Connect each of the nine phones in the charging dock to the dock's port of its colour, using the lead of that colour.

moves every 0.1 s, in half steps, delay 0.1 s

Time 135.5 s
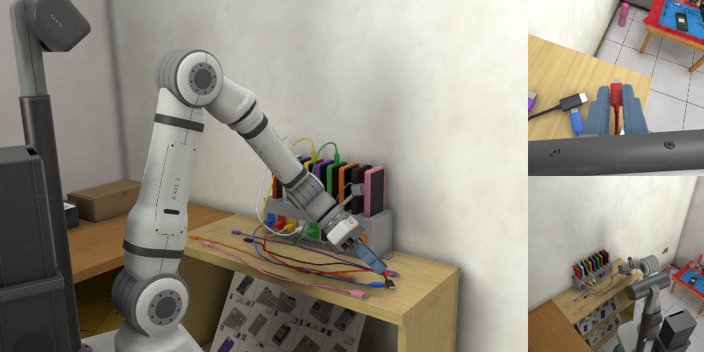C514 R562620515565566464470479407011e470517496

R465460510477472517500
R460462510476472519500
R455466512476472519500
R451468514476474519500
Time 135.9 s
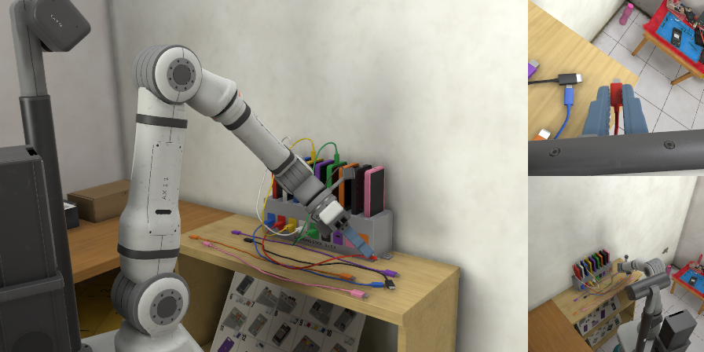C514 R555612517564568465492461408012e461514491

R447472514477474517500
R443472516477472517500
R438472516476472519500
R434474521476472519500
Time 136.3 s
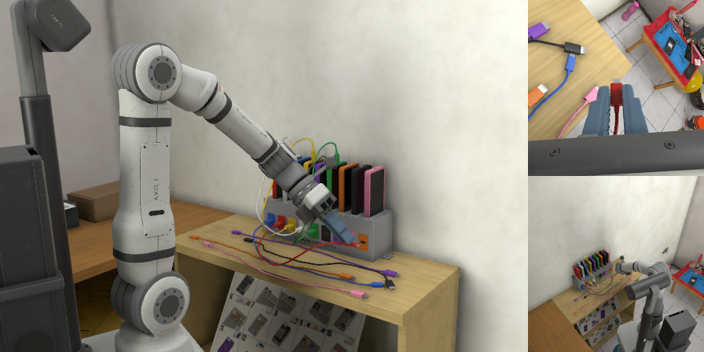C514 R543605520562571466517446418012e452513483

R432476524476472519500
R428478527479472518500
R425478527479472518500
R424478529479472518500
